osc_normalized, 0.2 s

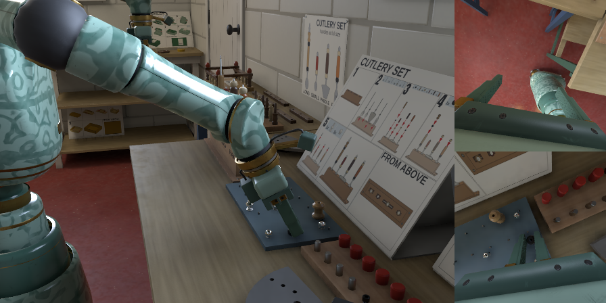R 568 -490 29, 45 -9 -89, -17 -98 1, 17. L 387 317 190, 0 0 -100, 0 -100 0, 110. Base. Camera 295 -1134 402, 22 92 -33, 97 -24 -1

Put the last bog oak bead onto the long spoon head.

[0.002, 0.000, 0.040, 0.000, 0.000, 0.000, 1.00, 0.000, 0.000, 0.000, 0.000, 0.000, 0.000, -1.00, 0.000, 0.000, 0.000]
